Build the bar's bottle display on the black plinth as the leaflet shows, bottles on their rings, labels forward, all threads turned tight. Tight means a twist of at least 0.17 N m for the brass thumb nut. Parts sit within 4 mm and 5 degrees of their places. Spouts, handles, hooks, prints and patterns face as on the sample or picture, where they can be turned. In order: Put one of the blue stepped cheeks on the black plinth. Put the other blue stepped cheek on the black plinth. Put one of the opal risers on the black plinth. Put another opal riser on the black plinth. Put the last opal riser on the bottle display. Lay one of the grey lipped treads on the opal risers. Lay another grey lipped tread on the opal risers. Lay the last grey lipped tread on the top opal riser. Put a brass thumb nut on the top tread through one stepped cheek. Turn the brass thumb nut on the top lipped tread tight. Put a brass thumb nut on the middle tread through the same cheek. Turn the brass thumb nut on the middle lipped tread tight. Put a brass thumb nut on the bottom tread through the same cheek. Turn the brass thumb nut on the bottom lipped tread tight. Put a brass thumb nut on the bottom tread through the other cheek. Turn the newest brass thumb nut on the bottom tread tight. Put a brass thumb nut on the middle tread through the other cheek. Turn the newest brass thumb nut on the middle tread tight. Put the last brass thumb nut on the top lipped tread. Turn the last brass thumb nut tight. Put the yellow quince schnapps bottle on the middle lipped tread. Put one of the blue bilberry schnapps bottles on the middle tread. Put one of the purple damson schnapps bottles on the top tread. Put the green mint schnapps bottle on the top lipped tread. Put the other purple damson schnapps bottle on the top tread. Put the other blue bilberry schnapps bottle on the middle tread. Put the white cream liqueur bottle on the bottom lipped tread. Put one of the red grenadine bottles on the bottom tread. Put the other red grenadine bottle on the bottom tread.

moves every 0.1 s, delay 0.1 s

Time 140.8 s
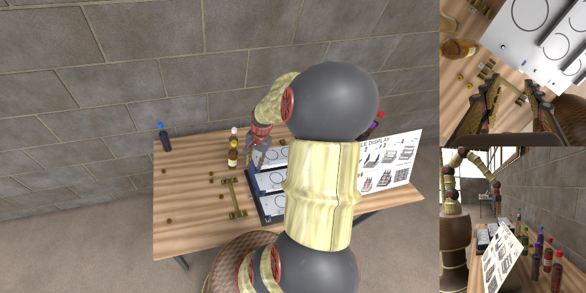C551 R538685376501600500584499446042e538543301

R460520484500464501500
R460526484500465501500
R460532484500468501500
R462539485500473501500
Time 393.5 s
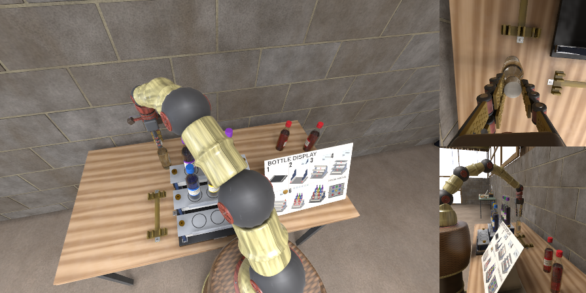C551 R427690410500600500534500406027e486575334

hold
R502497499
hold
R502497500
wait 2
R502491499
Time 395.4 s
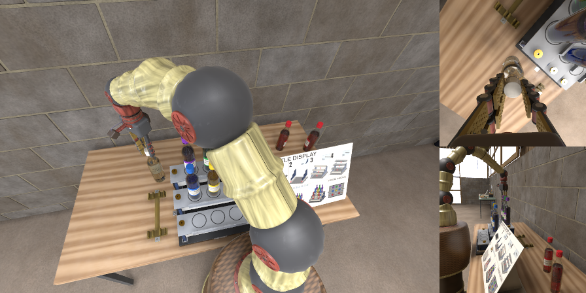C551 R433655367500600501586500449027e503545301

R520477450500467500500
R524479453500466499500
R528480455499466499500
R534481459499466499500
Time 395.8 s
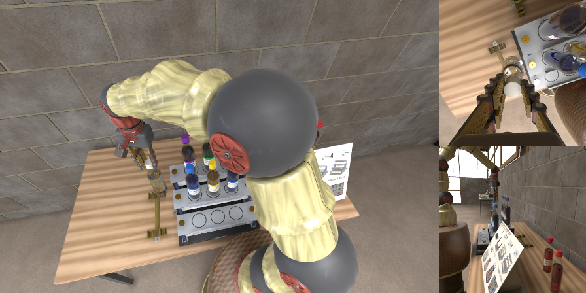C551 R441647347500600501600500495027e515537286

R539482463499466500500
R545484469500466500500
R549486474500466499500
R553489481500467499500
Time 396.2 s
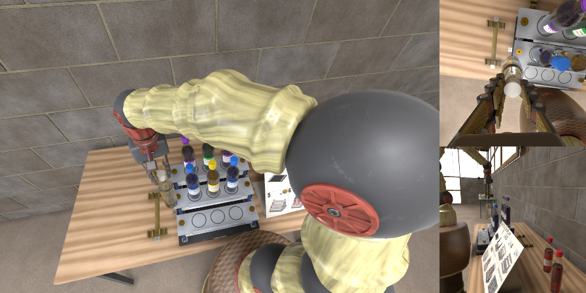C551 R458641333499600501590501543027e532533272

R555493487500468499500
R557499493500471499500
R556504497500474499500
R551512500500478499500
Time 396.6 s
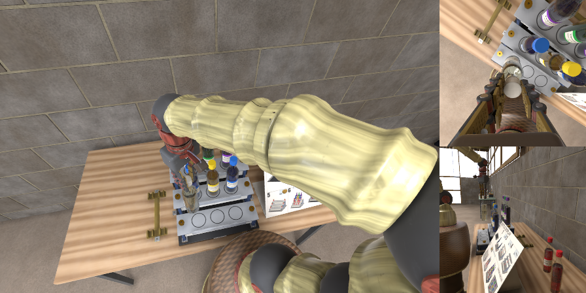C551 R480640328499600500563501578027e547533258

R545519502500483498500
R536529503500487498500
R527535504500491499500
R518536503500495499500
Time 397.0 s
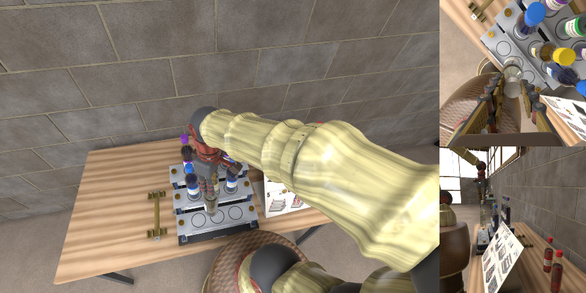C551 R497650329499600500543500590027e549535250

R512532502500497499500
R506524500
R503514500
R502504500
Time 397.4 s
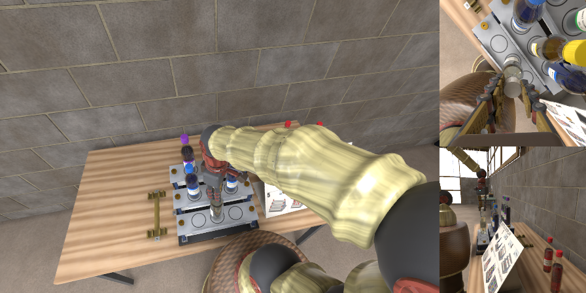C551 R501664330500600500539500592027e545536254

hold
R501497499
hold
hold
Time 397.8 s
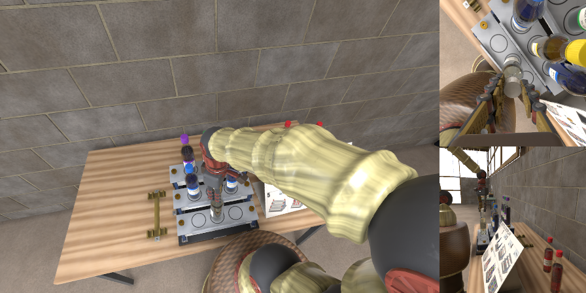C551 R501665330500600500539500592027e544536255

hold
hold
R501498501
hold
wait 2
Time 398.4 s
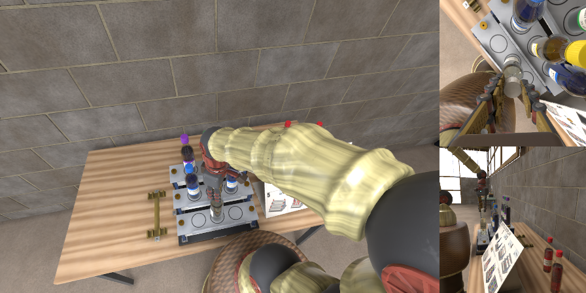C551 R501665330500600500539500592027e544536256

hold
R500491499500498500500
R498486498500494500500
R494484497500485501500
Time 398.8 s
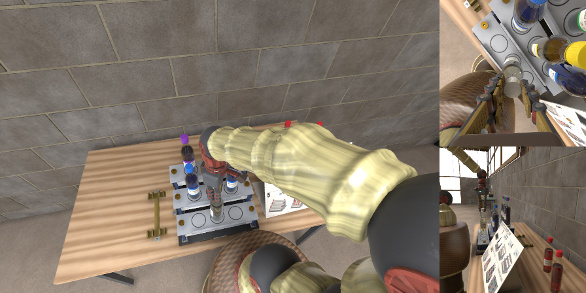C551 R500663330500600500537500593027e544536255

R491485496500476501500
R490488497500468501500
R489492497501462501500
R489495497501460501500
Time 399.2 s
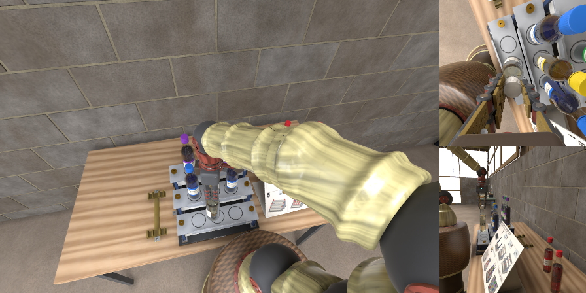C551 R495659329499600500492500600027e546535254

R491495496501460500500
R496496498500462500500
R502497501500463501500
R508498503500462501500
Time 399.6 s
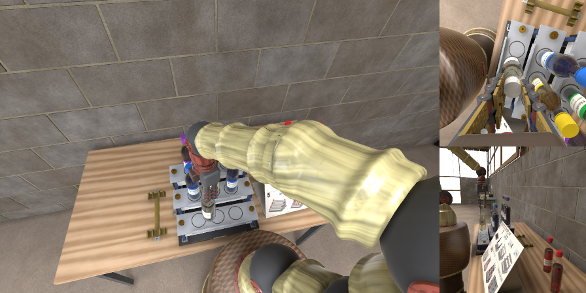C551 R492658328499600500445500583027e546535255

R512498503501461500500
R513499503501461500500
R513501503501463500500
R513504504501469500500
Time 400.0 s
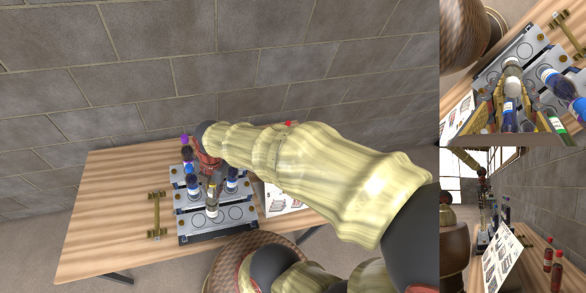C551 R497659329498600500409499541027e546535254

R511507503500476500500
R508508502500485500500
R505508501500493500500
R503507500
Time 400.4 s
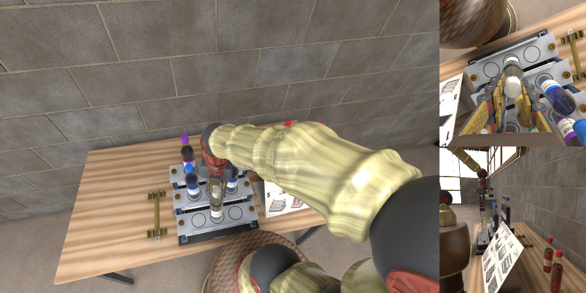C551 R500663331498600500401498511027e544535255

R502506499500499500500
R501505499
R501504499
R501503499
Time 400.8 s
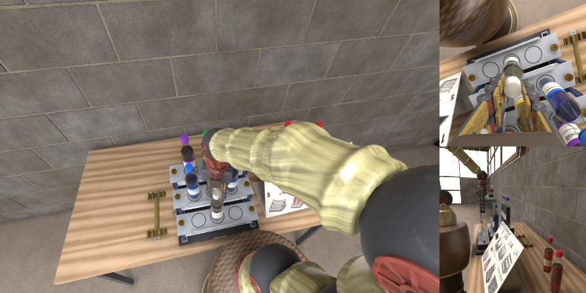C551 R500667331499600500401499510027e543536257

R501501500
R502499500
hold
hold
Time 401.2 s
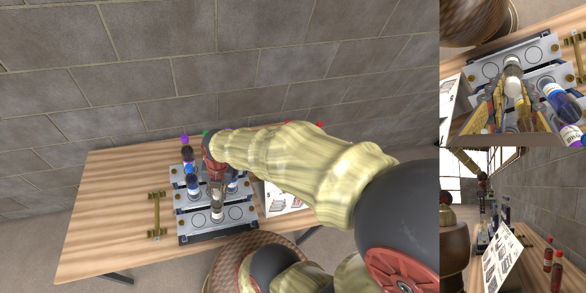C551 R500668331498600499401499510027e542536258

hold
R501501499500500500520
hold
hold
hold
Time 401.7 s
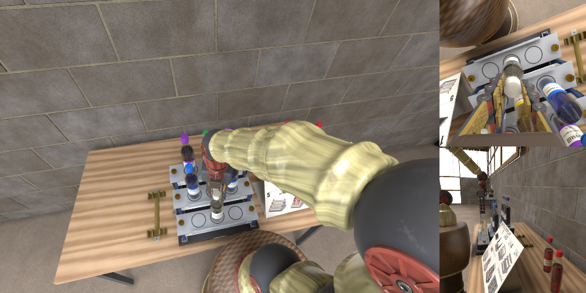C551 R500668331499600500401499510028e542536258

hold
hold
hold
hold
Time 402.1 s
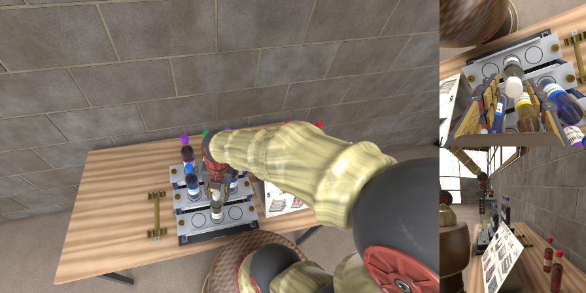C551 R500668331499600499401499510047e542536258

R501495500
R501488500
R503481500
R506476500
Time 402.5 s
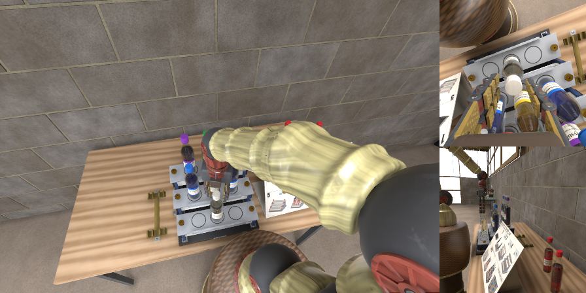C551 R500665331498600500401498510047e543536257

R515477503500501500507
R530481508500503500500
R545488514500506500500
R555493521500508499500
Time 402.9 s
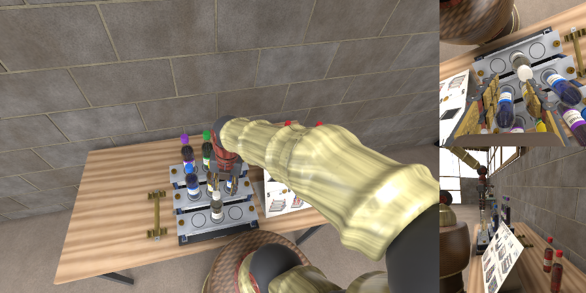C551 R509657334498600500401498513050e545536251

R559498527500509499500
R558501533500511498500
R555503539500512498500
R552504544500512498500
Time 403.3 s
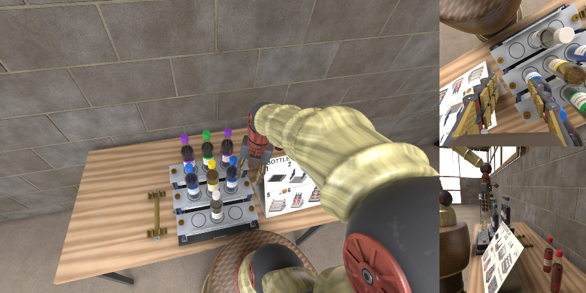C551 R532657346498600499404498527054e538535254

R548505547500513498500
R544505550500514498500
R540506553501514498500
R536506555501514498500
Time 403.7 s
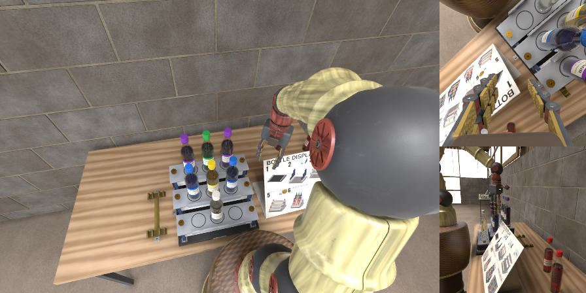C551 R553659369498600499412499547054e540535281

R533507556501515498500
R531507557501515499500
R529507558501514499500
R528507559501514499500
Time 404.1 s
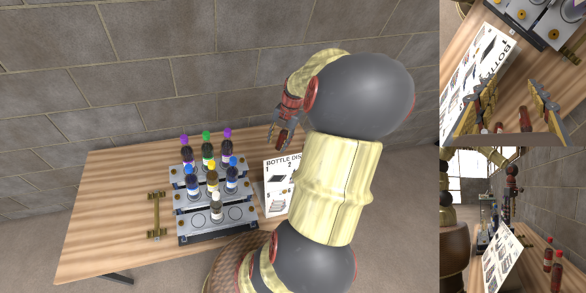C551 R565662390498600498422500563054e545539299

R527507559502513499500
R528507559502513499500
R528507558501512499500
R529509558501511499500
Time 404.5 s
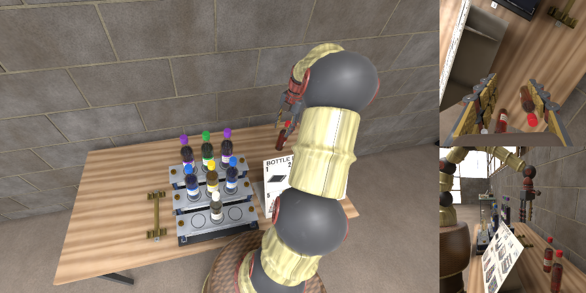C551 R576666415499600499436500577054e552549321

R530512556502510499500
R531516553502509499500
R528518544502507499500
R522521533501505499500
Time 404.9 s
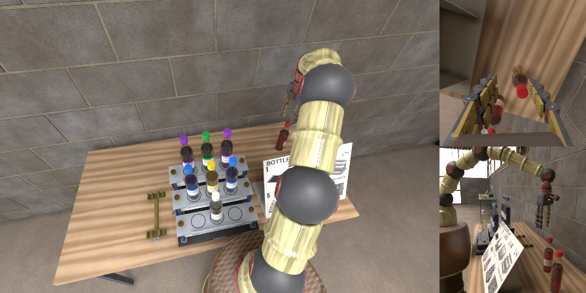C551 R589672437499600499447501585054e560565340

R514519521501503499500
R507516510502502499500
R502509503
hold
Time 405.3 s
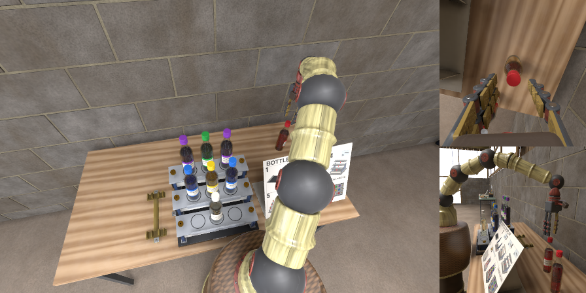C551 R595680445500600499451501587054e564577349

hold
R499499499500500500500
hold
hold
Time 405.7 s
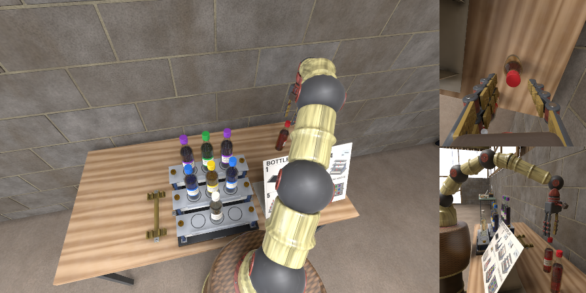C551 R595680445500600500451500587054e564577350

hold
hold
R498497497
R498497497
hold
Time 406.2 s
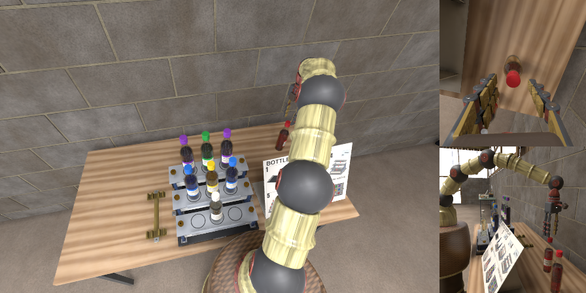C551 R594680445500600500451500587054e564577350

hold
R500499498
R500504499
R500511500
R500517500
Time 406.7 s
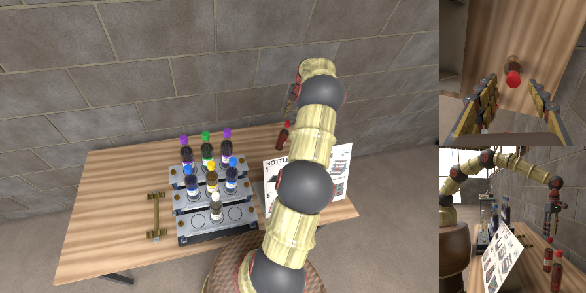C551 R594681445500600500451500587054e564577350

R500518499
R499515498
R499511498
hold
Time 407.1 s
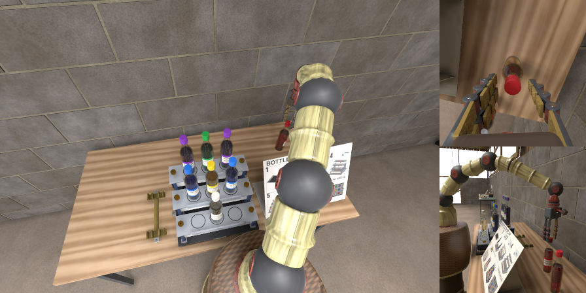C551 R594689445500600499451500587054e565580351

R500500498
hold
R500498498500500500462
hold
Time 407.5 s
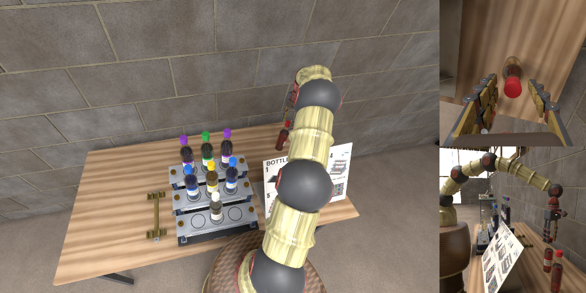C551 R594690445500600499451500587054e565581352

hold
hold
hold
hold
hold
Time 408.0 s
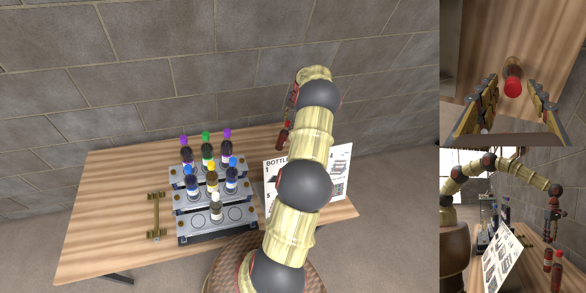C551 R594690445500600499451500587047e565581352

hold
hold
hold
hold
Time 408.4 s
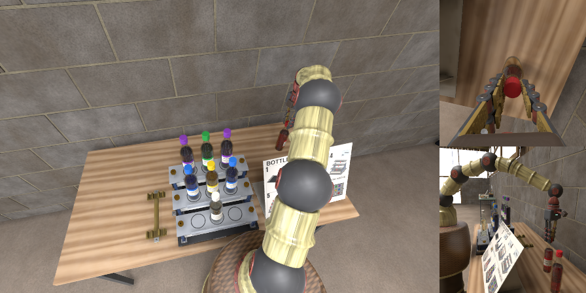C551 R594690445500600499451500587027e565581352

hold
hold
hold
hold
